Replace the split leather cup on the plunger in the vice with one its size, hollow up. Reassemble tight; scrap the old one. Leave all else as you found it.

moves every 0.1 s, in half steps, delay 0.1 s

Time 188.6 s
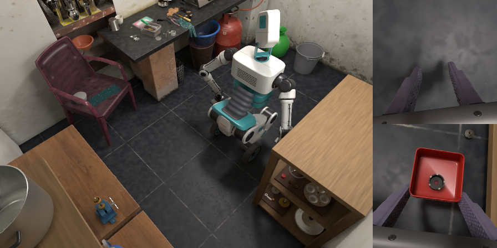C552 R691989555536588532567500426090e652862507 L548991680487598516577500564050e522858670

hold
hold
hold
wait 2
L499500498
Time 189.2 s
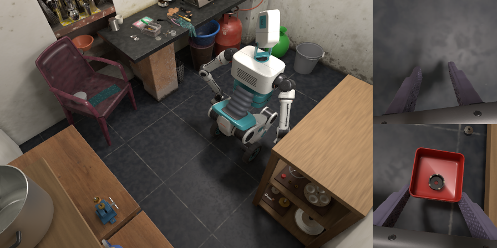C552 R689988553536588532567500426090e648860506 L548991680487598516577500564050e522858670

hold
hold
hold
B503500505
B510500517
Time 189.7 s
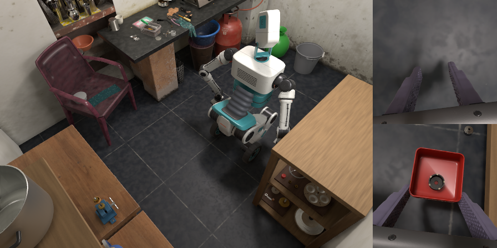C552 R689988553536588532567500426090e648861506 L548991680487598516577500564050e522858670

L499502498 B521501533
R501500502500498500500 B531501548
L499500498 B538502559
B542502566
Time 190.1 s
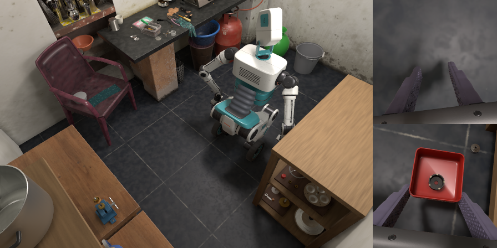C552 R698988567533587536574500433090e661861516 L546991680485598514571500571050e522858668

B544503568
R500500500 B542503566
B537502558
B529501547
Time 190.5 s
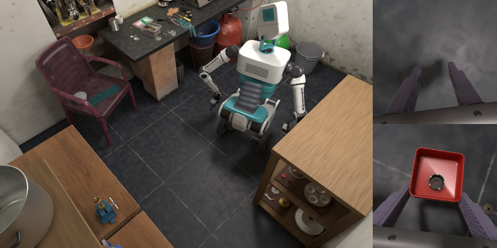C552 R714988601525588542586500449090e688861543 L542991680483598511555500584050e521858664

B520501532
B510501516
R499498498 L501500502 B502500502
B499500494
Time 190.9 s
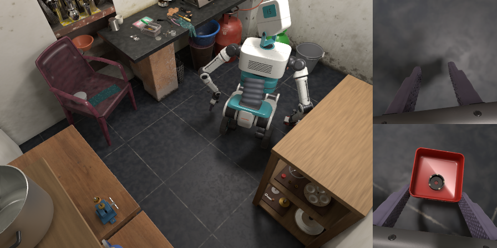C552 R719988619520588544591500459090e700861559 L540991680482598509546500589050e521858662

B499500490
B500500487
B501500483
B502500479
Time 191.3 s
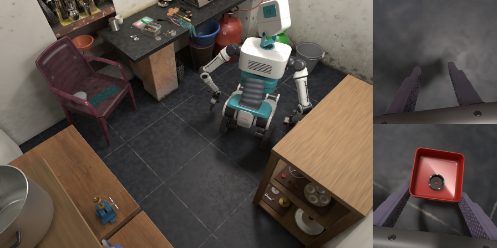C552 R719988616521588543590500456090e698860557 L542991682482598510548500588050e522858664

B502500475
B501500471
B501500466
R499500498 B502500462
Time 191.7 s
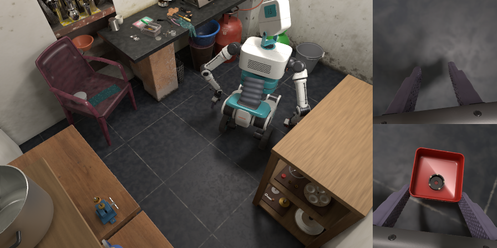C552 R718988610524588542586500450090e693860552 L547991689483598511555500584050e525858672

L501500502 B502500459
R500500500500502500500 B502500456
B502500452
R502500499 B502499448
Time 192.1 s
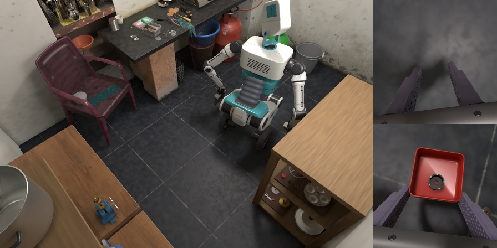C552 R716988599530588538579500439090e684860545 L556991699484598513565500576050e533858685

B502499445
B502500442
B502500439
B502500435
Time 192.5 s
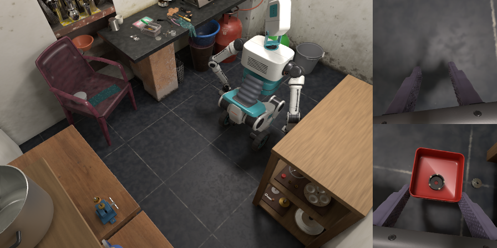C552 R712988584536588533568500426090e670861536 L570991710487598516576500564050e545858700

B503500433
B503500430
B503500428
B503500426
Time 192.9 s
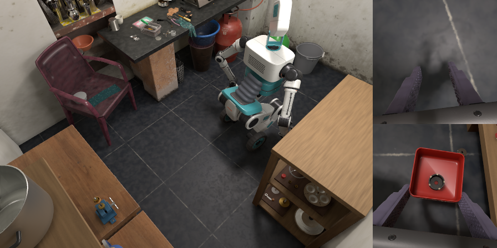C552 R703988568541588525551500414090e653861530 L590991720490598518588500548050e563858715

B503500424
B503500421
B503499419
B503499418
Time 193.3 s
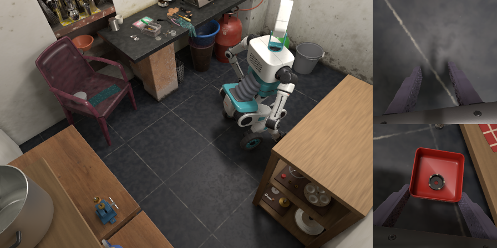C552 R689988552546588515530500405090e631861527 L614991726494598520597500526050e586858728

B503500417
B503500416
L502500499 B504500415
R498500501 B504500414
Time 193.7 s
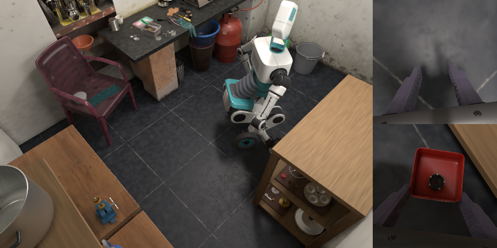C552 R670988539548588502505500400090e607861529 L641991727500598520600500501050e615858735

B503500414
B503499414
B504499413
B504500413
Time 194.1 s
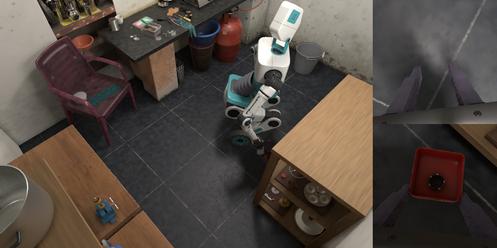C552 R647988532547588490479500402090e584860538 L669991719505598520597500475050e646858735

B503500413
B503500414
B503500415
B503500415
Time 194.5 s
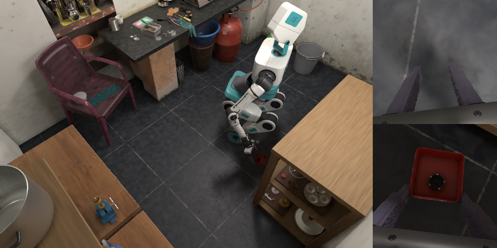C552 R623988530543588478454500411090e564860553 L693991705510598518587500450050e675858726

B503500416
B504500418
B504500420
B503499421
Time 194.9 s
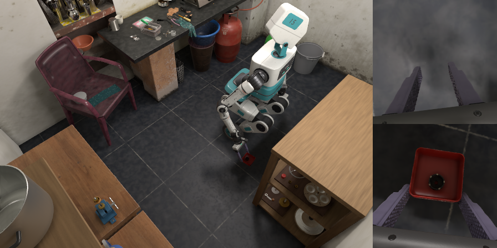C552 R601988535536588468433500426090e550860572 L713991686514598515571500430050e701858711

B503499422
B503500425
B503500427
B503500429
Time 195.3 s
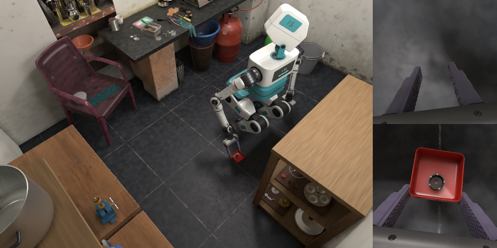C552 R581988543527588460417500444090e540860591 L726991665517598511553500415050e720858691

B503500432
B502500435
L501500502 B502500438
B502500440
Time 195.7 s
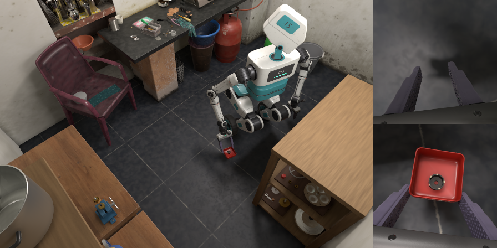C552 R566988555518588455407500462090e536860611 L734991643519598507534500406050e733858671

B502500444
B502499447
R499500498 B502500450
B502500454
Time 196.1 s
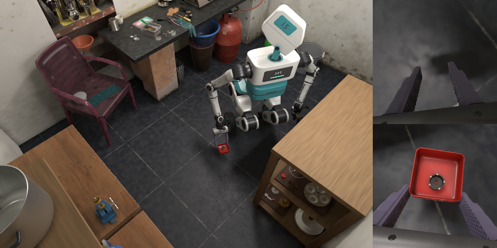C552 R556988567510588453402500479090e536861627 L736991625520598504517500401050e740858652

B502500458
R502500499 B502500461
B501500465
L498500501 B501500469
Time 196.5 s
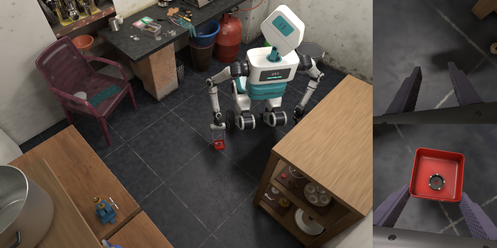C552 R550988577504588452400500492090e538861639 L736991611521598501504500400050e744858637

B501500473
B501500477
B501500481
L501500502 B501500485
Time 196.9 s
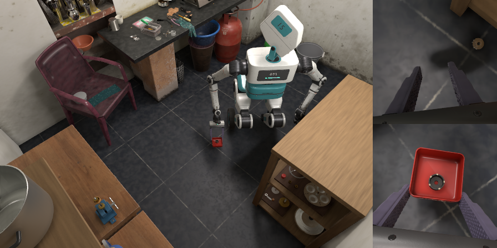C552 R546988584500588452400500501090e540861646 L735991602521598499495500400050e745858627

B500500490
B500500494
hold
hold
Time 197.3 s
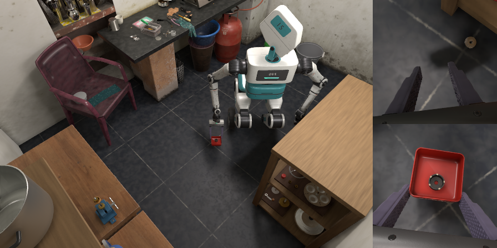C552 R545988587498588452400500504090e541861649 L734991598520598499492500400050e745858624

L501500497500502500500
L505506488499510498500
L509512476497518495497
L514516464497526490500
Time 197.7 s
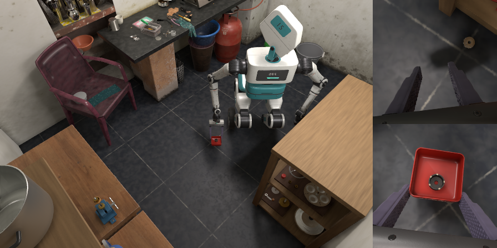C552 R545988587498588452400500504090e541861649 L735991597521598498489500401050e745858623

L517520458497532490500
L517520455497534490500
L519520454496534489500
L516520453494534490500
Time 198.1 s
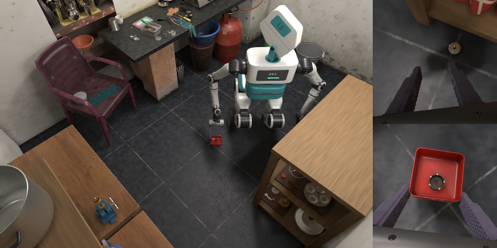C552 R545988587498588452400500504090e540861649 L738996589526596490467499406050e742862619

L517522455494534490500
L516524456497534490496
L517526458497530490493
L514532469497518495500
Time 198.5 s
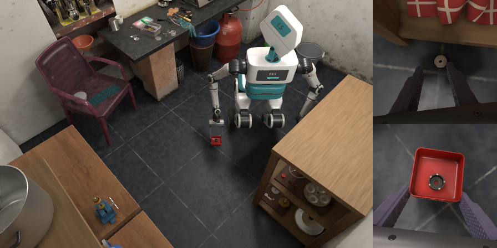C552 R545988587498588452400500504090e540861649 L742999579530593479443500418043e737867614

L510540482
L507536491
L502526499
L501514502
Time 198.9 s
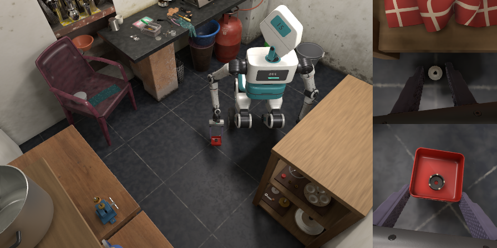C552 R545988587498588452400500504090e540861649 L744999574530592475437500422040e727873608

hold
L500500500
L500500500500500500460
hold
